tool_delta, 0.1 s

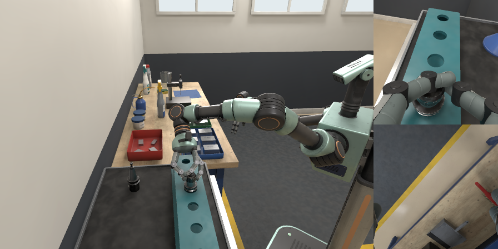R 378 753 1466, 0 100 0, -64 0 -77, 126, tips 0 -75 146, 12 74 147, -12 74 147. L 7 488 603, 13 58 -80, -98 -5 -20, 6, tips 0 15 144, 12 13 136, -12 -29 146. Camera 1594, 0 44 90, 100 0 0

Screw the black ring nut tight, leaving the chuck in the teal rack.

R499502500500500500500 L482497514493499508494t500472485i500500500m500529491
